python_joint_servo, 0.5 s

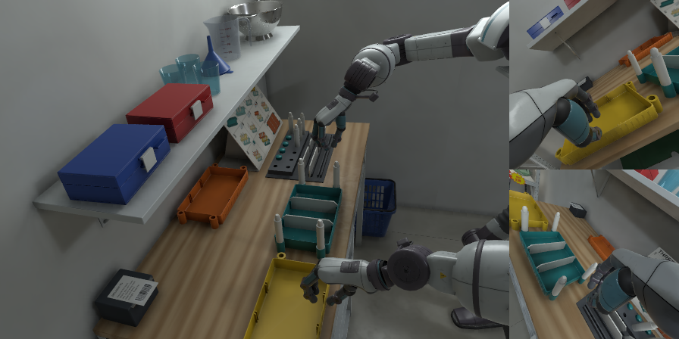R joints 79 61 -58 127 47 -74 51, 648 -212 171, 1 1 -100, 98 19 1, 10, tips 22 44 152, 33 74 154, 9 75 154. L joints 84 70 -77 104 42 -23 39, 774 357 89, 32 -11 -94, -89 32 -34, 20, tips 21 -38 153, 34 -78 155, 9 -79 155. Torso joints 451. Base. Camera 870 963 883, 4 -83 -55, -99 3 -12
right.servo_j([1.380, 1.071, -1.016, 2.215, 0.822, -1.285, 0.884])
right.gripper.move(0.010)
right.move_thumb(0.022, 0.044, 0.152)
right.move_index(0.033, 0.074, 0.154)
right.move_middle(0.009, 0.075, 0.154)
left.servo_j([1.460, 1.228, -1.341, 1.819, 0.731, -0.408, 0.683])
left.gripper.move(0.020)
left.move_thumb(0.021, -0.038, 0.153)
left.move_index(0.034, -0.078, 0.155)
left.move_middle(0.009, -0.079, 0.155)
torso.move(0.451)
base.move(0.000, 0.000, 0.000)

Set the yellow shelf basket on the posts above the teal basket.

right.servo_j([1.327, 1.204, -1.002, 2.165, 0.803, -1.214, 0.959])
right.gripper.move(0.013)
right.move_thumb(0.021, 0.041, 0.154)
right.move_index(0.034, 0.075, 0.154)
right.move_middle(0.009, 0.075, 0.155)
left.servo_j([1.459, 1.227, -1.341, 1.818, 0.732, -0.408, 0.683])
left.move_index(0.034, -0.078, 0.154)
left.move_middle(0.009, -0.078, 0.155)
